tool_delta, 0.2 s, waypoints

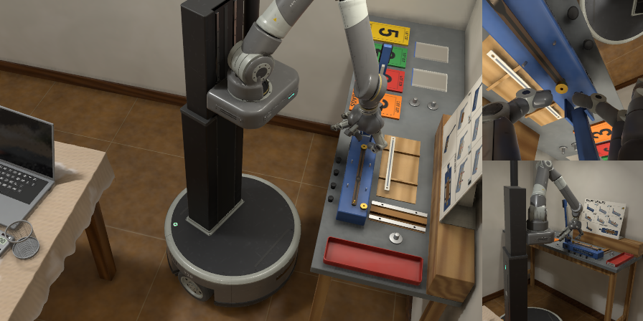R 450 1400 1369, 13 99 11, -63 0 78, 28, tips 0 -27 158, 30 119 162, 0 24 160, -30 125 157. Base. Camera 1495, 2 74 67, 100 -2 0

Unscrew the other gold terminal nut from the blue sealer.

R502499511499500500501t500501499i500506494m500500500r500500500
